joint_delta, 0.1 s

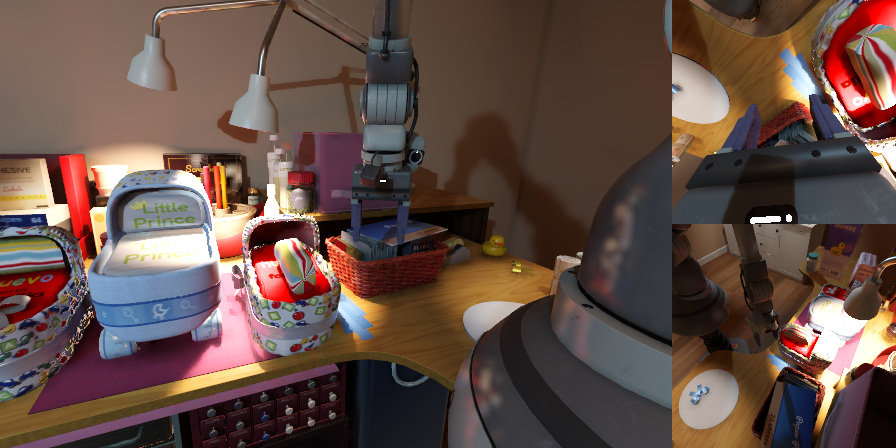R joints 25 37 -23 124 32 16 1, 320 -310 202, 4 -15 -99, 97 26 0, 68. Torso joints 206. Camera 179 246 373, 36 -90 -26, -92 -38 2

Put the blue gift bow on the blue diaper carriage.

R552498494539535469518500
